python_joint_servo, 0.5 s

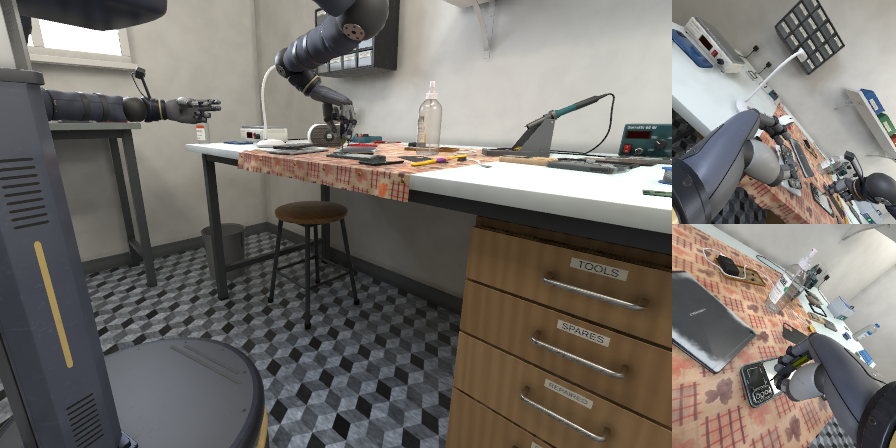R joints 58 27 -84 93 23 -109 122, 548 -188 820, 8 -13 -99, 50 -85 15, 3, tips 14 37 124, 24 57 126, 6 55 125, -10 43 56, -22 42 51. L joints -17 27 7 103 120 -36 -3, 471 229 904, 29 -96 0, -96 -29 0, 35, tips 15 -22 124, 24 -72 125, 6 -72 125, -10 -40 66, -22 -39 59. Torso joints 703. Base. Camera -283 -670 856, 82 49 -29, 52 -86 0
right.servo_j([1.014, 0.468, -1.465, 1.626, 0.404, -1.907, 2.129])
right.gripper.move(0.003)
right.move_thumb(0.014, 0.037, 0.124)
right.move_index(0.024, 0.057, 0.126)
right.move_middle(0.006, 0.055, 0.125)
right.move_ring(-0.010, 0.043, 0.056)
right.move_little(-0.022, 0.042, 0.051)
left.servo_j([-0.290, 0.465, 0.121, 1.803, 2.090, -0.631, -0.051])
left.gripper.move(0.035)
left.move_thumb(0.015, -0.022, 0.124)
left.move_index(0.024, -0.072, 0.125)
left.move_middle(0.006, -0.072, 0.125)
left.move_ring(-0.010, -0.040, 0.066)
left.move_little(-0.022, -0.039, 0.059)
torso.move(0.703)
base.move(0.000, 0.000, 0.000)

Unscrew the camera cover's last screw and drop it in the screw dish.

right.servo_j([1.010, 0.465, -1.467, 1.614, 0.399, -1.897, 2.129])
right.gripper.move(0.000)
right.move_thumb(0.015, 0.044, 0.122)
right.move_index(0.022, 0.050, 0.124)
right.move_middle(0.007, 0.055, 0.125)
right.move_ring(-0.011, 0.043, 0.056)
left.servo_j([-0.289, 0.465, 0.121, 1.802, 2.090, -0.631, -0.051])
left.move_thumb(0.016, -0.022, 0.124)
left.move_index(0.024, -0.071, 0.125)
left.move_little(-0.021, -0.039, 0.059)
